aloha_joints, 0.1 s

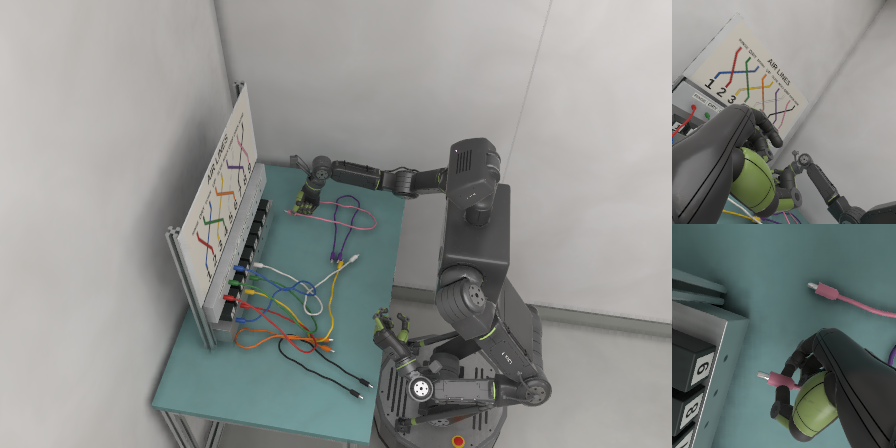R joints 37 28 -18 78 42 -85 117, 606 -259 61, 42 71 -56, 2 -63 -78, 1, tips 17 34 106, 18 57 109, 7 45 63, -10 44 56, -22 42 51. L joints -48 14 28 134 143 -62 -31, 210 181 249, 8 -99 9, -87 -11 -49, 17, tips 17 -25 106, 17 -69 108, 6 -44 75, -10 -40 66, -21 -39 59. Torso joints 455. Base. Camera 171 1127 1746, 13 -63 -77, -98 -18 -2
[-0.843, 0.237, 0.497, 2.344, 2.490, -1.084, -0.533, 0.18, 0.017, -0.025, 0.106, 0.017, -0.069, 0.108, 0.006, -0.044, 0.075, -0.010, -0.040, 0.066, -0.021, -0.039, 0.059, 0.644, 0.492, -0.310, 1.353, 0.732, -1.479, 2.051, 0.01, 0.017, 0.034, 0.106, 0.018, 0.057, 0.109, 0.007, 0.045, 0.063, -0.010, 0.044, 0.056, -0.022, 0.042, 0.051, 0.455, 0.000, 0.000, 0.000]

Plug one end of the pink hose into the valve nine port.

[-0.843, 0.238, 0.496, 2.343, 2.490, -1.085, -0.533, 0.18, 0.017, -0.024, 0.106, 0.017, -0.069, 0.108, 0.006, -0.044, 0.075, -0.010, -0.040, 0.066, -0.021, -0.039, 0.059, 0.679, 0.446, -0.332, 1.257, 0.683, -1.414, 2.048, 0.00, 0.021, 0.057, 0.090, 0.026, 0.029, 0.087, 0.007, 0.045, 0.063, -0.010, 0.043, 0.055, -0.021, 0.042, 0.051, 0.455, 0.000, 0.000, 0.000]
